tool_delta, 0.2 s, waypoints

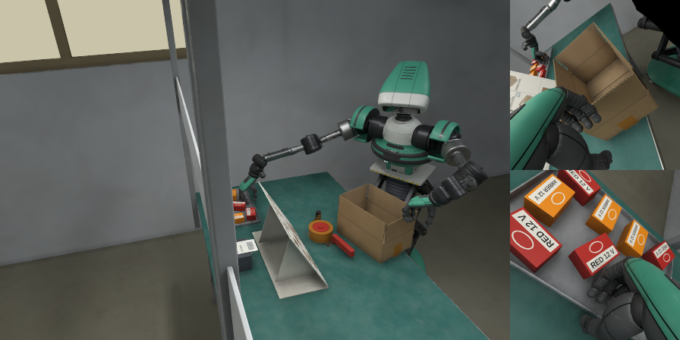R -68 999 1634, 20 98 4, -95 21 -23, 24, tips 15 27 124, 21 66 125, 4 66 125, -13 67 122, -27 69 109. L 572 803 1120, -1 100 0, 51 0 -86, 40, tips 15 -19 124, 21 -74 126, 4 -74 125, -12 -75 121, -27 -77 110. Base. Camera 1021, -2 45 89, 100 5 0

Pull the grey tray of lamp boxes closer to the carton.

R500500503500500500501t500500500i499501500m500500500l500500500 L500500500500500500501t500500500i500500500m500499500l500500500
